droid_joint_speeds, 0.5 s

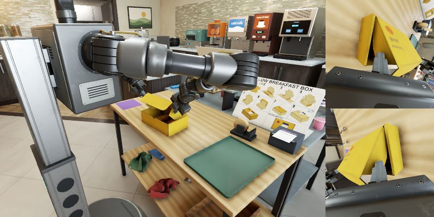R joints 80 46 -110 119 -26 -18 -28, 482 -128 926, 28 60 -75, 0 -78 -62, 0. L joints 81 46 -110 119 -27 -18 -27, 481 129 929, 28 -59 -76, -1 -79 61, 0. Torso joints 797. Base. Camera -181 -748 1349, 61 68 -41, 73 -68 -2

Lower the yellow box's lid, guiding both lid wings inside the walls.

[-0.15, 0.04, -0.10, -0.07, 0.21, -0.02, -0.22, 1.00, -0.18, 0.05, -0.05, -0.06, 0.17, -0.02, -0.23, 1.00, -0.001, 0.000, 0.000, 0.000]
